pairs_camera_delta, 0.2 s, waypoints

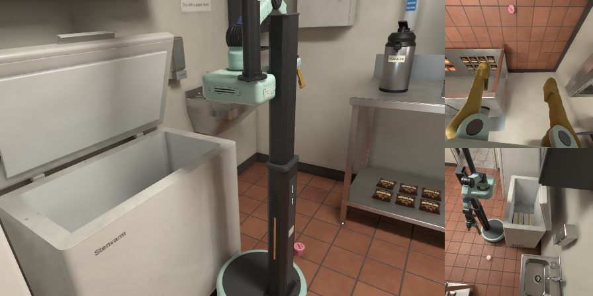R 328 -309 1417, 23 74 63, -65 -36 66, 100. Camera 1356, -6 -91 -40

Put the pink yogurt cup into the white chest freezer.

position x=+42 y=+23 z=-16 rotation rx=-3.7 ry=-2.4 rz=-7.2
